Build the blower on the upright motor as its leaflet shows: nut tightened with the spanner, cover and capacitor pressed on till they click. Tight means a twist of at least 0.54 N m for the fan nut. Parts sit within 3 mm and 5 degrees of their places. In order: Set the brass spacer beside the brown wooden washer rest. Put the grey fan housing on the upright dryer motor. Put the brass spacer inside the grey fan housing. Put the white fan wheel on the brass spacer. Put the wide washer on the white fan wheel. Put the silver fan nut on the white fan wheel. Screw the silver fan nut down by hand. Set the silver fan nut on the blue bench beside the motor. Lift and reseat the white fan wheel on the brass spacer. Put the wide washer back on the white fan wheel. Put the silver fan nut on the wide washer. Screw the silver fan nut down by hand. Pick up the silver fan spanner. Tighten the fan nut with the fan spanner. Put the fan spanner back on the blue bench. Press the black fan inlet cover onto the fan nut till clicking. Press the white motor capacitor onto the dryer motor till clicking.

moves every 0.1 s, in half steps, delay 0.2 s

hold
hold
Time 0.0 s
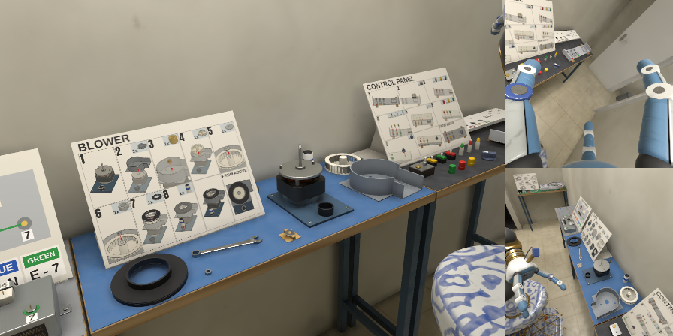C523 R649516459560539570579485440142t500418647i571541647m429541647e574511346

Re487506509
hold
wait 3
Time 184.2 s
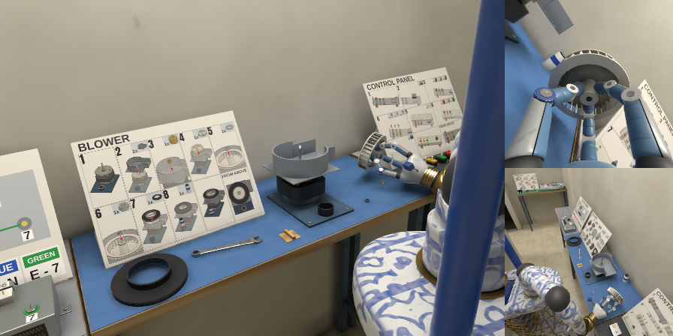C523 R590608523427475563567455559018t500484646i514509645m484509646e633545462

R498502499462486538500
R500500500463486536500
R500500500462486535500
R500500500460484537500
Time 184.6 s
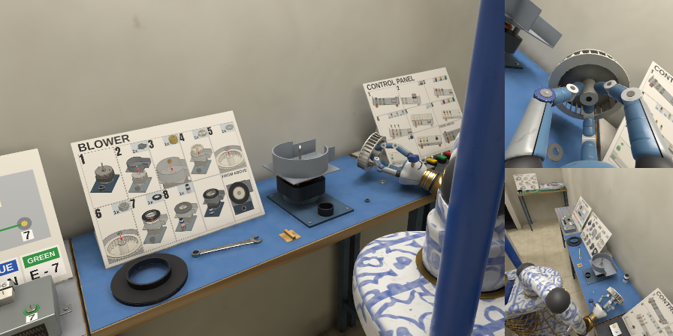C523 R590608523428472563566497575018t500484646i514509645m484509646e634547462

R500498500460484537500
R500498500460484534500t499519489
R500500500460486534500
R500500500462486535500
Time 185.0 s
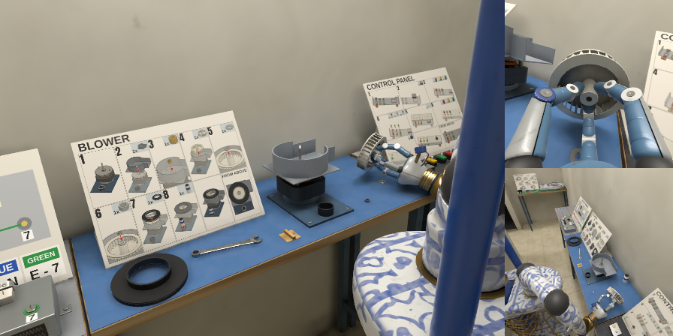C523 R590608523427472563555532577018t500484646i514509645m484509646e636547461

R500500500462484535500
R500498500462484535500t499519490
R501498498462486535500
R501500498460486534500
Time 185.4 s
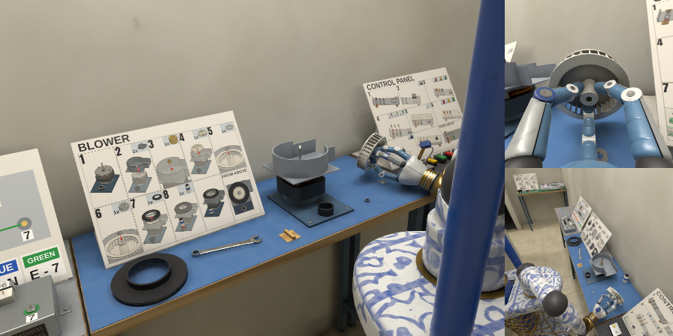C523 R590608523427472563533566568018t500484646i514509646m484509646e637547460

R500500500459484536500
R500498500460484537500
R500500500462486535500
R500500500462486535500e499500502
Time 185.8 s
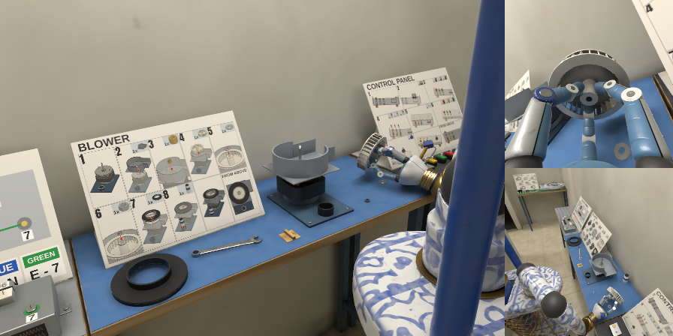C523 R590608523427473563506589546018t500484646i514509646m484509646e639548459

R500500500463486533500
R500500500476490520500
hold
R500498500500500500500
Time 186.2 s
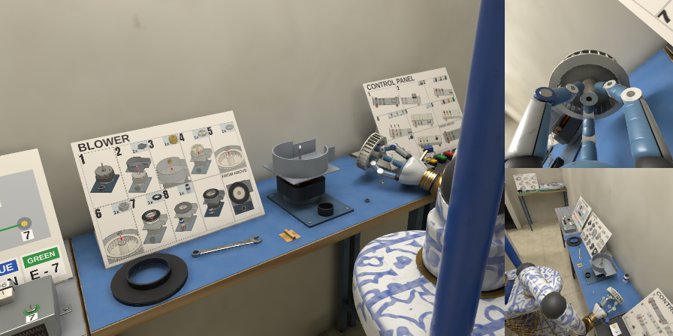C523 R590608523427473563480596519018t500484646i514509646m484509646e639548459

hold
Rt499519490i477488486m527484480
R500494500494500491500t499519490
R500486500487500480500t499519490
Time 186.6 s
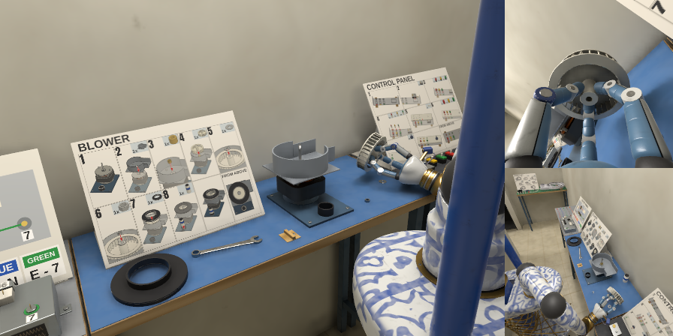C523 R590608523427474563480596517018t500484646i514509646m484509646e639547459

R498482499485502472500t499519490
R498482499485502464500t499519490
R500480500488500455500t499519490
R500474500496498446500t499519490
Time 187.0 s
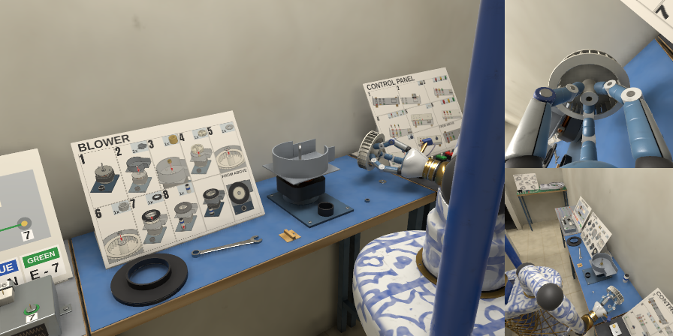C523 R590605523425498566503600506018t500484646i514509646m484509646e633532455

R500452500511494445500t499519490
R498426499523488448500t499519490
R496414500529478443500t499519490
R493414500532470435500t499519490
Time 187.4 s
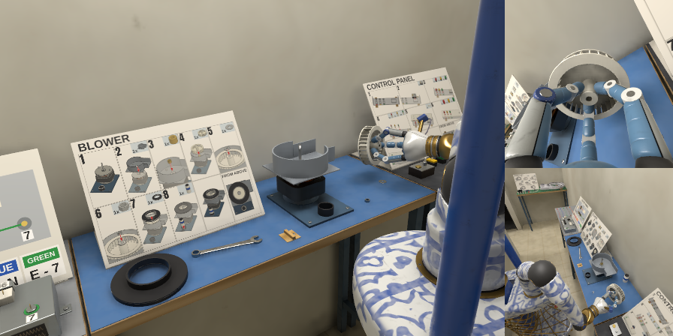C523 R590594523425522562542589519018t500484646i514509646m484509646e622513446

R488420497534462427500t499519490
R482428495535454423500t499519490
R475440494534444420500t499519490
R468448491532436419500t499519490
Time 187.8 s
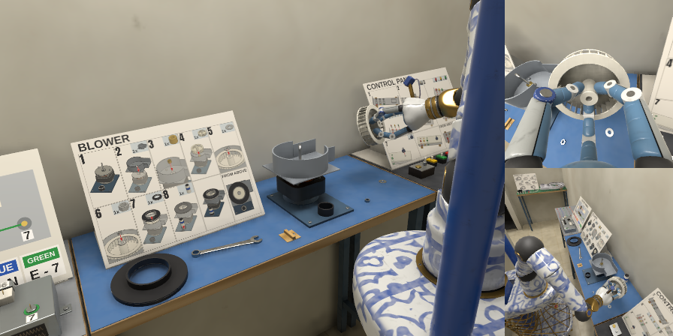C523 R587579521428549549569546555018t500484646i514509646m484509646e609499433

R460456489528430421500t499519490i478487486
R453464485524426425500t499519490
R447474483518426433500t499519490
R442478480511428441500t499519490i477488486
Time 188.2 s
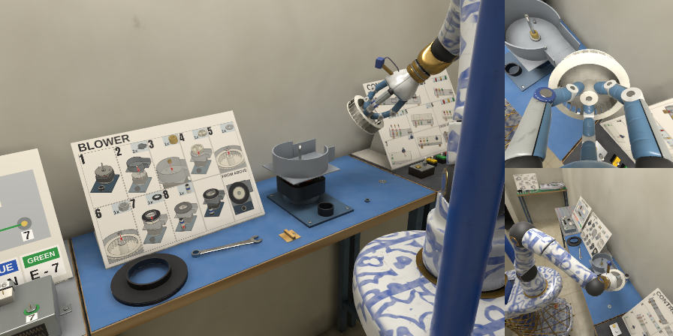C523 R580571518442576530547500588018t500484646i515508646m484509646e599493426

R436484478504438446500t499519490
R431488478496448450500t499519490
R426494475492462457500t499519490
R423500473487474464500t499519490
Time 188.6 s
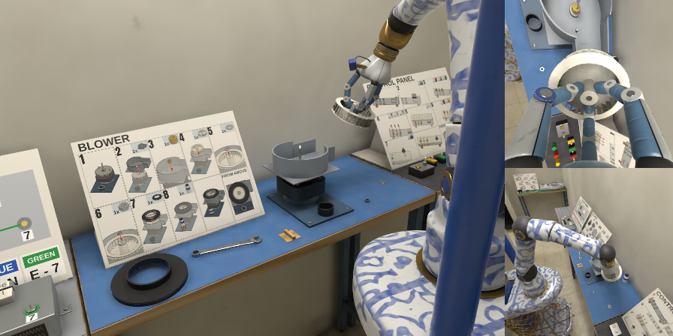C523 R567567513468594513498485599018t500484646i515508646m485509646e591493425

R419502471487486468500t499519490
R417506471488496474500t499519490
R415510473491500480500t499519490i477489486
R419514475494500487500t499519490
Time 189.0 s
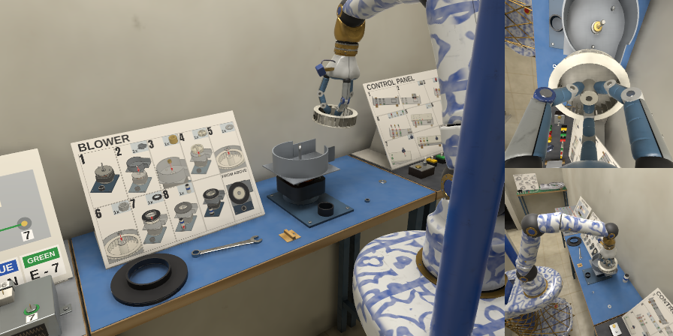C523 R548568506493600502483497599018t500484646i515508646m485509646e582495429

R424518474496500491500t499519490
R432522474497500493500t499519490
R448524481t499519490
R464526489t499519490
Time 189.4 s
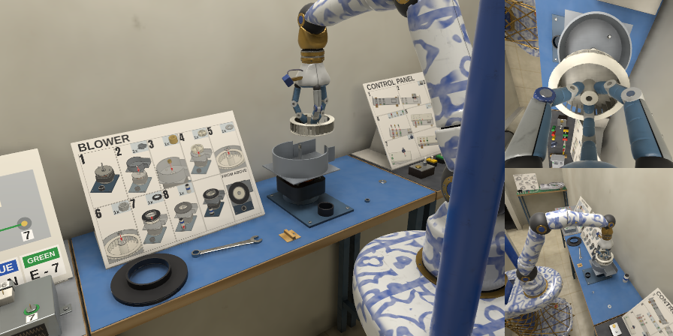C523 R534572501500600500483500599018t500484646i515509646m485509646e574497431

R481522493t499519490
R493516496t499519490
R499508497t499519490
R500502500t499519490
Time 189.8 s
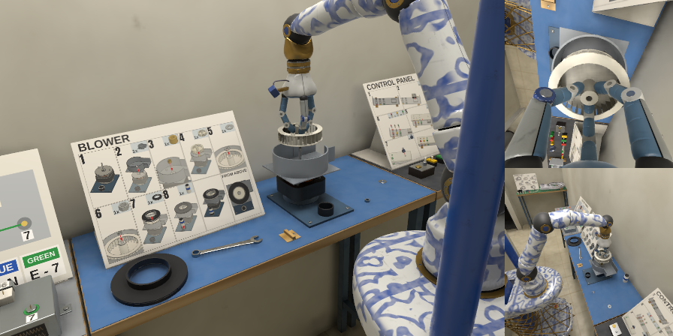C523 R529577499500600499483501599018t500484646i515509646m485509646e572498432

Rt499519490m526483480
Rt499519490
R502500501t499519490
R502504501t499519490
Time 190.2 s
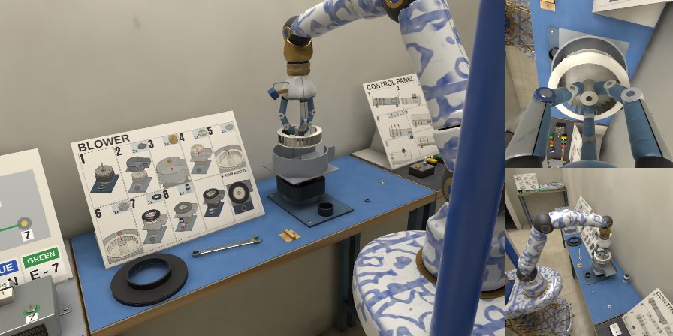C523 R529577499499600499483501599018t500484646i515509646m484509646e572498432

R501508498499500502500t499519490
R501510498t499519490
R500508500t499519490
R500508500t499519490
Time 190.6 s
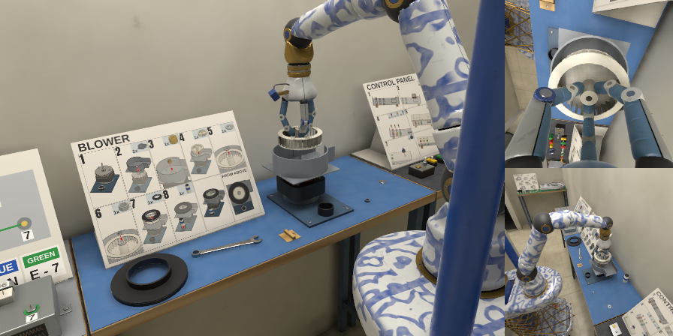C523 R529579499499600499483501599018t500484646i515509646m484509646e572498432

R500508500t499519490
R500506500t499519490
R500506500t499519490
R500504500t499519490
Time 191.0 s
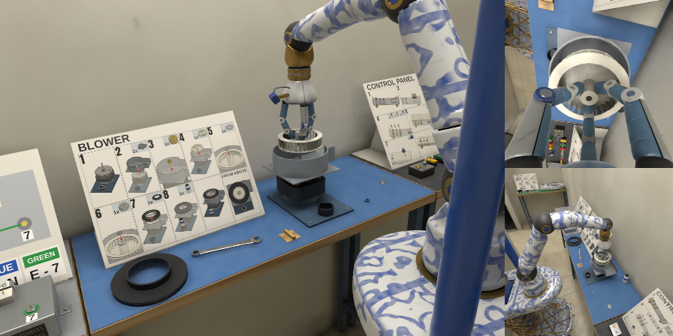C523 R529581499499600499483501599018t500484646i515509646m484509646e572499433

Rt499519490
Rt499519490
Rt499519490
R500500500t499519490
R501510498t499519490
R501520498t499519490
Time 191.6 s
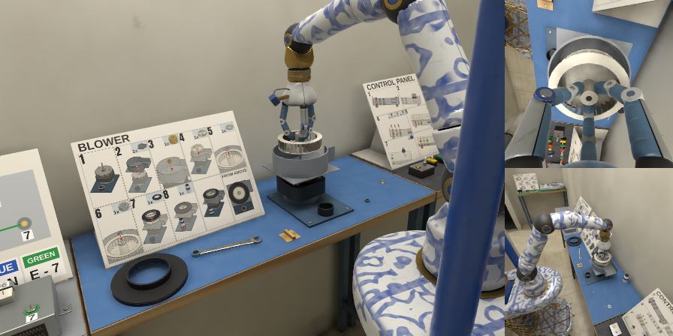C523 R529582499499600499483501599018t500484646i515509646m484509646e572499433

R500526500t499519490
R500532500t499519490
R500528500t499519489
R500524500t499519489
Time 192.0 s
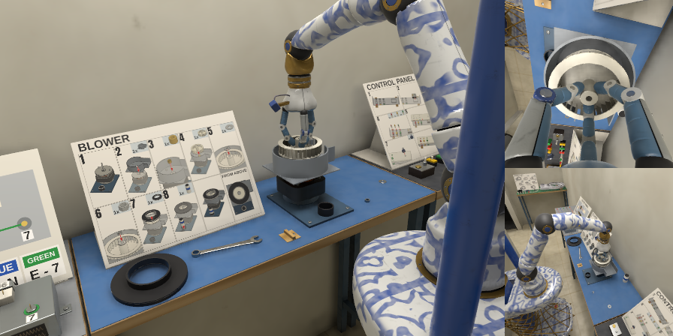C523 R529587499499600499483501599018t500484646i515509646m484509646e571500434

R500518500t499519490
R500512500t499519490
R500506500502500501500t498519490
Rt498519490
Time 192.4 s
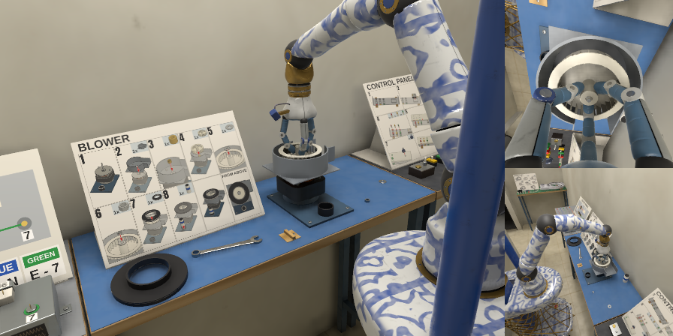C523 R529591499499600499483501599018t500484646i515509646m484509646e570501435

Rt498519490
Rt498519490
Rt499515493i483492491m521487487
Rt500505498i494497497m508495496
R500498500t500499500i501500500m499500500
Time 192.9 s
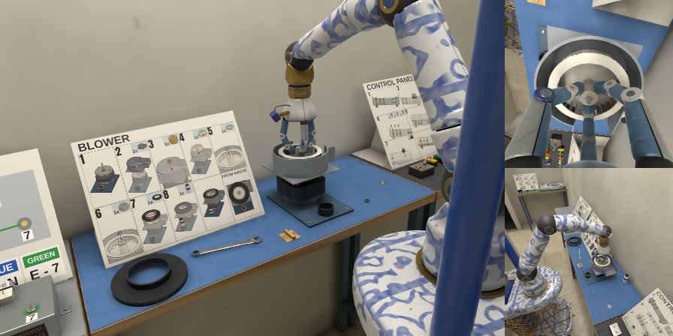C523 R529592499498600499483500599018t500483646i515509646m484509646e571500435

R500488500t500499500i501501500m499501500
R500478500t500499500i501501500m499501500
R500470500t500498499i501501499m499501499
R500464500t500494499i505503499m496502499
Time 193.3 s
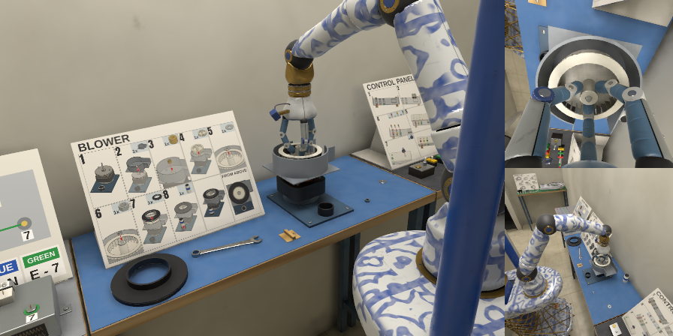C523 R529589499498600499483500599023t500481647i517510646m482510646e571500434

R500466500t500493500i505503500m495503500
R500472500m496502501
R500482500
hold
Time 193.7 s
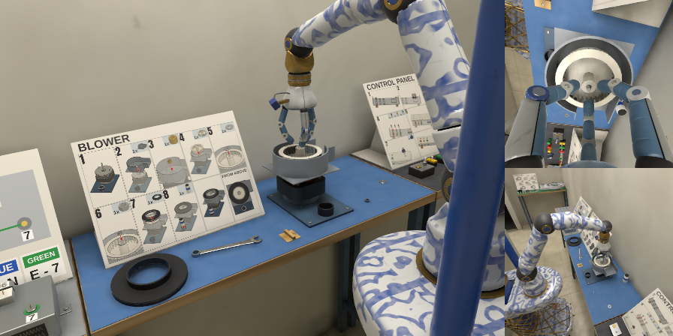C523 R529582499498600500483500599034t500474647i521512646m478512646e572499433

hold
Ri501500501
Ri501501501m500501500
Rt500492503i508504503m493504503
Rt500474505i523513505m478513505
Rt500458503i538522503m462522503
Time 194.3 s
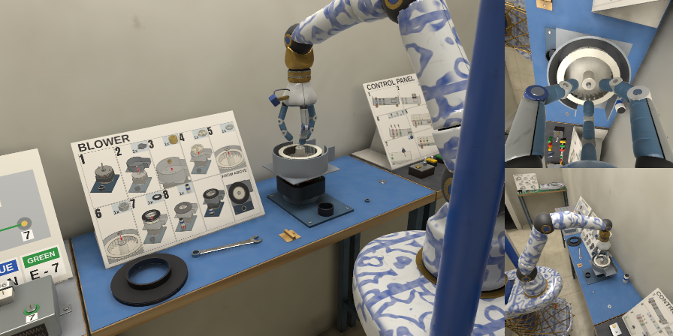C523 R529582499498600499483500599039t500472647i524514647m476514647e572499432

Rt500457498i541524497m459524497
Rt500467495
Ri515509495m485509495
hold
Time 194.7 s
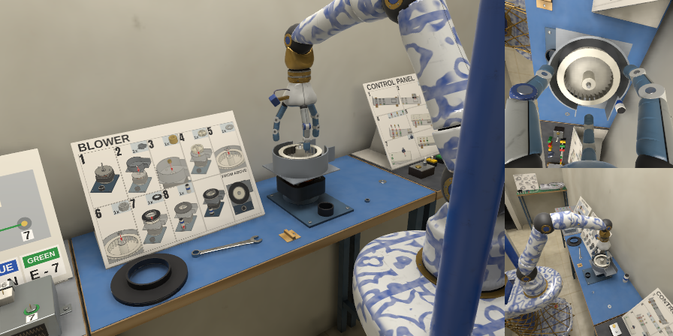C523 R529582499498600499483500599135t500425649i565538649m435538649e572499433

Rt500498499
R502498501t500504500i498499500m502499500
R510488504502500501500t500510500i493496500m507496500
R520480506505500503500t500512500i490494500m510494500
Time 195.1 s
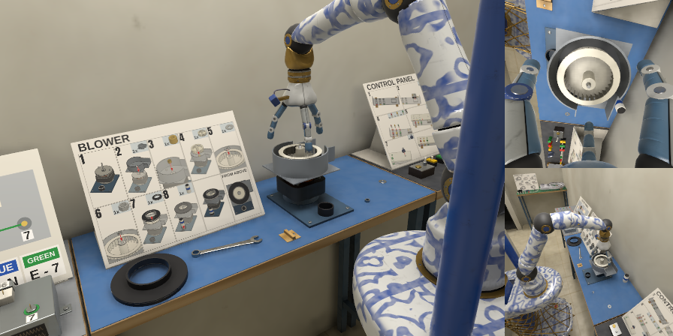C523 R529581500498600500483500599142t500420647i569540647m431540647e572499433

R539482510513500506500t500510500i490494500m509494500
R556488516522502509500t500507499i491495499m509495499
R574496521536502513500t500506500i490494500m509495500
R588504522551502516500t500505500i490494500m510495500
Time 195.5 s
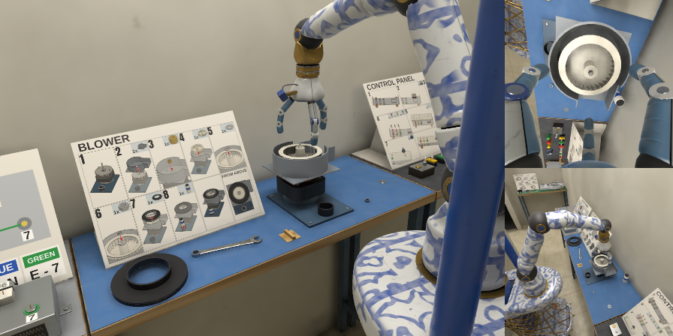C523 R539578503492599513484486598116t500433647i557533647m443533647e577495427

R600514525561502512500t500506500i489494500m510494500
R607526529560504507500t500507500i490494500m510494500
R610536531540504497500t500508500i490494500m510494500
R611544534519504488500t500508500i490494497m510494498
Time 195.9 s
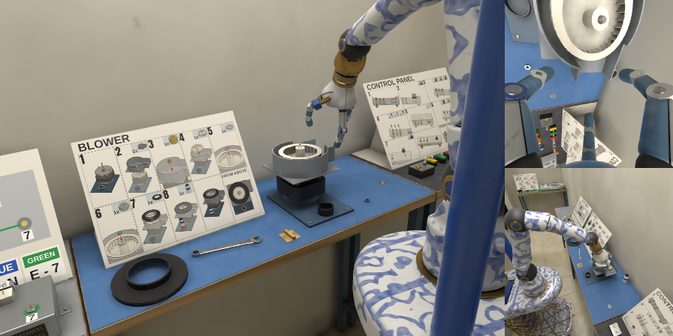C523 R560582510485585551488448584093t500441647i545526647m455526647e586489411

R607556537502506485500t500508500i490494493m510494494
R601566535485506486500t500509500i490494489m510494490
R589574535461504487500t500509500i489494489m511494488
R577580532443502490500t500511495i490494492m510494491
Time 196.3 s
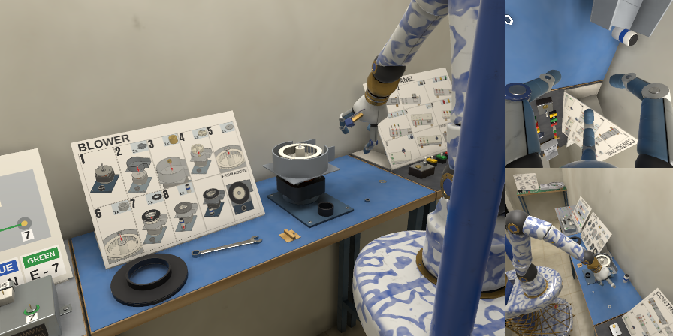C523 R583595518495588547486452587065t500451647i531518638m468518639e589491420

R558582527440500493500t500512490i491495496m509495495
R542578519447500498500t500512487i498499498m503498498
R526570512462500500500t500512490i497498500m504498500
R515562507477500500500t500509495
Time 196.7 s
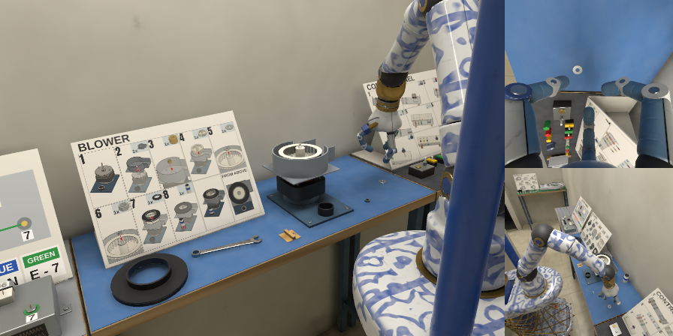C523 R594610522499599511484489598043t500464638i523513633m477513633e592505446

R506548502t500507498i498499500
R500534500497502501500t500498503i498499499m502499499
R498518499t500499500i492495495m508495495
R500506500500500500500t500498499i500500501m500500499
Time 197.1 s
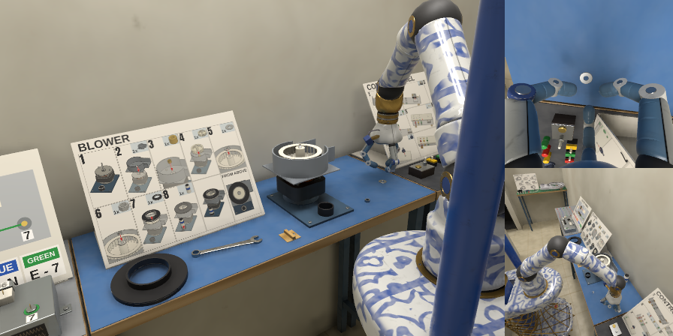C523 R596622523499600500485500599035t500472634i521512632m479512632e592513455

Rt500504498i501501501
Rt500504499m496502502
R500502500m498501502
R498512496
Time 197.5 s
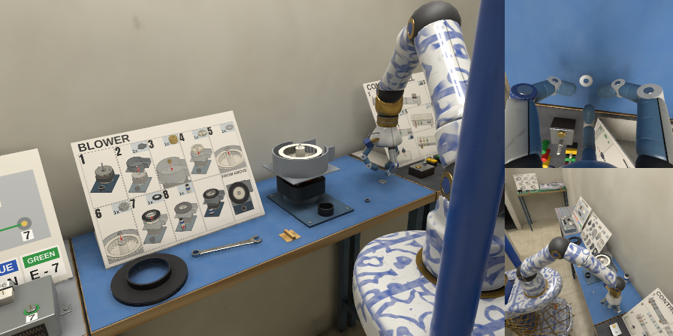C523 R596622523499600500485500599032t500474633i520512632m480512631e592514455

R497522493501500498500i501500500
R498528492
R498528492
R499524494
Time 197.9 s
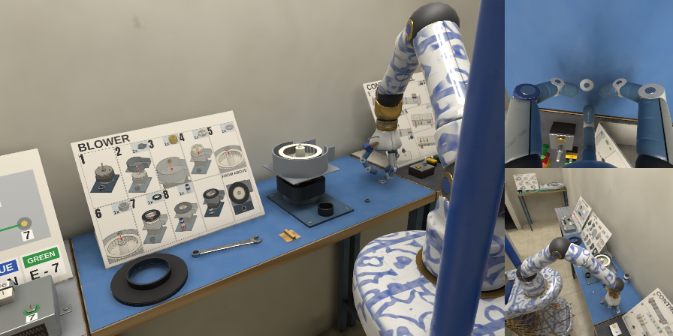C523 R595626521500600500485500599033t500475632i521512632m479512633e592515456

R499520497
hold
R500502500
hold
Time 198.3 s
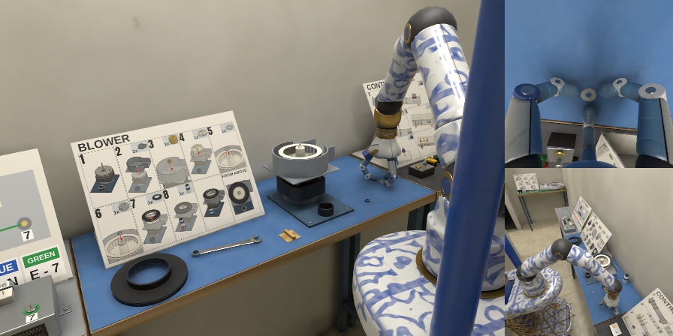C523 R595630521500600500485500599033t500475632i521512632m479512632e592516458

hold
R500502500
hold
hold
Rm499501500
R500504500t500505500i496498500m504498500
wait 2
Rt500503501i496498501m504498501
Ri496498501m504498501
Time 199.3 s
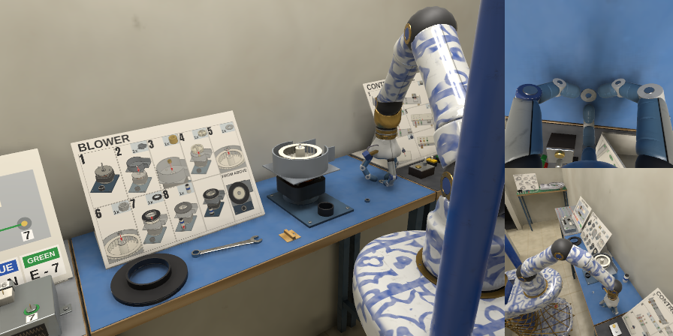C523 R595631521500600501485499599026t500480632i518510632m482510632e592516458

Rt500503501
Rt500503500i496498500m504498500
Rt500504500i496498500m504497500
Rt500499500i499499500m501499500
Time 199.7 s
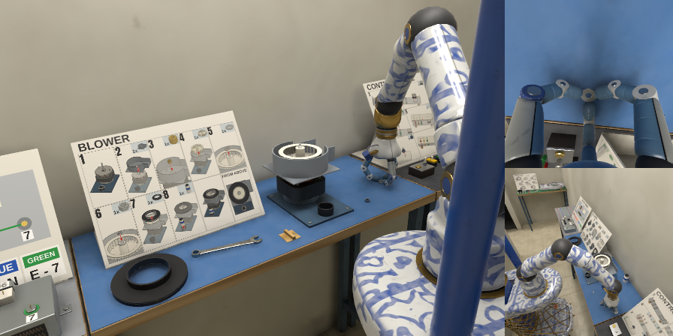C523 R595630521500600501485499599017t500483633i514508633m486508633e592516458

R500504500t500502498i496498497m504498497
R500504500t500503497i495497496m505497496
R500502500i495498497
R500502500
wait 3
R500488500500498500500
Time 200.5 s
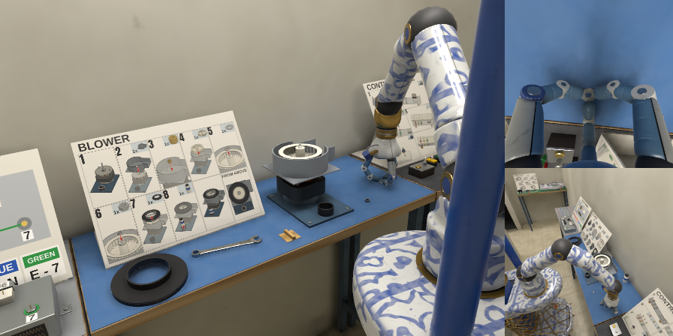C523 R595631521500600501485499599017t500482632i514508633m486508632e592516458

R500470500
R497452498500496500500
R490440496500492500500
R478428493500488500500
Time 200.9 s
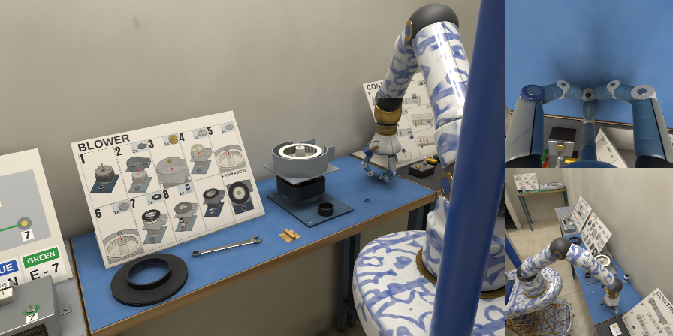C523 R595625521500600501483499599017t500482632i514508633m486508632e592513455

R464420489500484500500
R450418485498480499500
R438420482498476499500
R428426479499474502500
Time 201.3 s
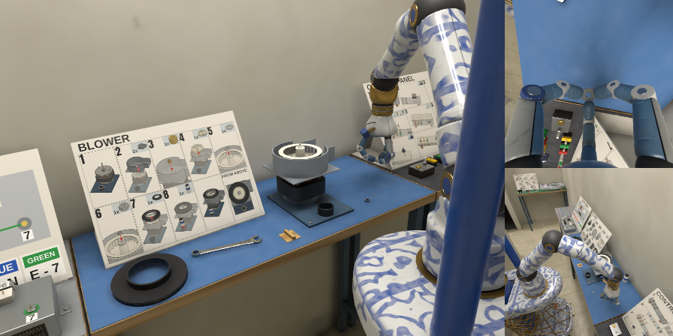C523 R587608518500600501471499596017t500482632i514508633m486508632e589505447

R422432474499474502500
R417440474498472499500
R413446473498472499500
R411452472497472501500
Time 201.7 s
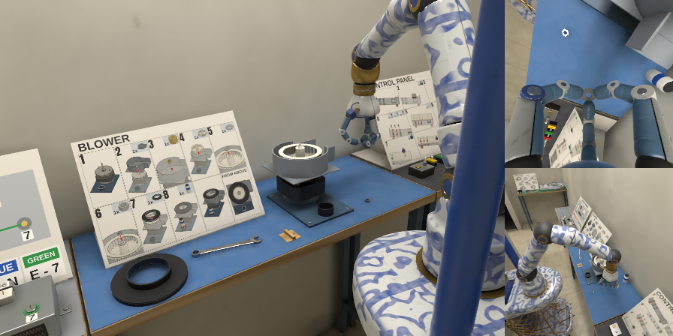C523 R571593513500600501453499588017t500482632i514508633m486508632e585500438

R408456470499472502500
R405462471499474502500
R405468471499476502500
R409480471499480502500
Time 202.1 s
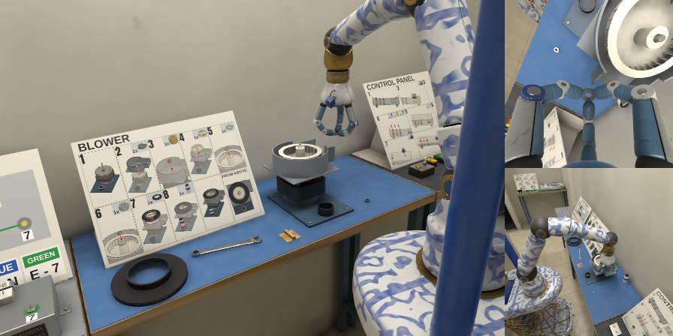C523 R548582506500600501434499575017t500482632i514508633m486508632e580497433

R417492474500482500500
R431508478500486500500
R450520485499492502500
R475528491499496502500
